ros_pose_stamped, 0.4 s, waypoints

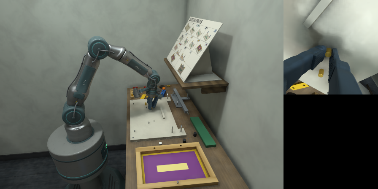R 505 150 833, -9 12 -99, -87 -49 2, 13. Base. Camera 404 -854 1491, 4 88 -48, 100 -7 -6
pose: {position: {x: 0.5047, y: 0.1502, z: 0.8333}, orientation: {x: -0.861, y: 0.503, z: 0.069, w: 0.029}}
gripper: {position: 0.0126}
base: {forward: 0.0000, left: 0.0000, turn_left: 0.000}

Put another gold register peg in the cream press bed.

pose: {position: {x: 0.5039, y: 0.1498, z: 0.8328}, orientation: {x: -0.861, y: 0.503, z: 0.068, w: 0.029}}
gripper: {position: 0.0257}
base: {forward: 0.0001, left: 0.0000, turn_left: 0.000}
